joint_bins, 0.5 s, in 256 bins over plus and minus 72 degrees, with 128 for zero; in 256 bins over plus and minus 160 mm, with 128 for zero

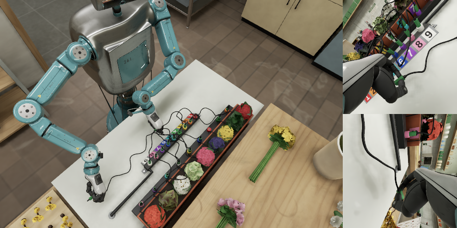R joints 55 79 -78 98 14 -53 44, 464 -593 896, -1 -67 -74, 100 -2 0, 2, tips 18 34 106, 19 57 107, 6 45 63. L joints 62 -14 -86 76 18 -93 84, 433 -144 882, 0 5 -100, -100 1 0, 1, tips 18 -34 107, 18 -57 109, 6 -44 66. Torso joints 336. Base. Camera 790 -507 1945, -30 40 -87, 74 67 5

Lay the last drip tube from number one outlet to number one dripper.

128 128 128 128 128 128 128 0 128 129 128 128 126 128 128 128 128 128 128 128 129 128 128 128 0 128 126 126 128 130 126 128 127 126 128 128 128 128
